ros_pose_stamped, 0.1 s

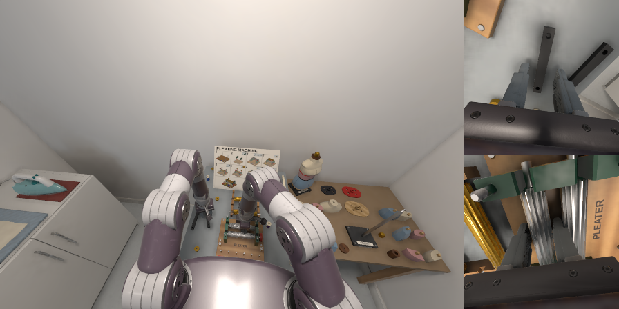R 365 -23 47, 0 1 -100, -100 0 0, 33. L 415 195 53, 0 0 -100, -34 94 0, 36. Base. Camera 25 9 920, 72 7 -69, 10 -100 0
right_pose: {position: {x: 0.3653, y: -0.0226, z: 0.0471}, orientation: {x: -0.706, y: 0.708, z: 0.003, w: 0.001}}
right_gripper: {position: 0.0331}
left_pose: {position: {x: 0.4147, y: 0.1948, z: 0.0527}, orientation: {x: 0.173, y: -0.985, z: 0.001, w: 0.001}}
left_gripper: {position: 0.0365}
base: {forward: 0.0000, left: 0.0000, turn_left: 0.000}

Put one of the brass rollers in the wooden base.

right_pose: {position: {x: 0.3652, y: -0.0222, z: 0.0513}, orientation: {x: -0.706, y: 0.708, z: 0.001, w: 0.004}}
right_gripper: {position: 0.0411}
left_pose: {position: {x: 0.4149, y: 0.1948, z: 0.0527}, orientation: {x: 0.173, y: -0.985, z: 0.001, w: 0.001}}
